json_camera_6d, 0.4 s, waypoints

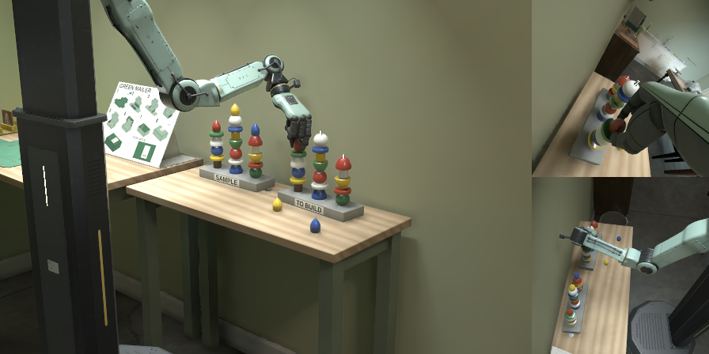R 104 -107 2276, 1 96 28, 56 23 -80, 14, tips 18 33 148, 20 79 150, 9 54 76, -13 52 67. Camera 738, 0 -96 -28
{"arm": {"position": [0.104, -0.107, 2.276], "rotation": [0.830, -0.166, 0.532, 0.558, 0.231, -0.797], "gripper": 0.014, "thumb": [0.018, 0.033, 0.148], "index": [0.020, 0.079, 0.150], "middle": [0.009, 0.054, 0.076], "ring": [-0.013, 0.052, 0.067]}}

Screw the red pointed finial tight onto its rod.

{"arm": {"position": [0.104, -0.107, 2.278], "rotation": [0.742, -0.198, 0.641, 0.671, 0.205, -0.713], "gripper": 0.018, "thumb": [0.018, 0.029, 0.148], "index": [0.020, 0.082, 0.150], "middle": [0.009, 0.054, 0.076], "ring": [-0.013, 0.052, 0.067]}}
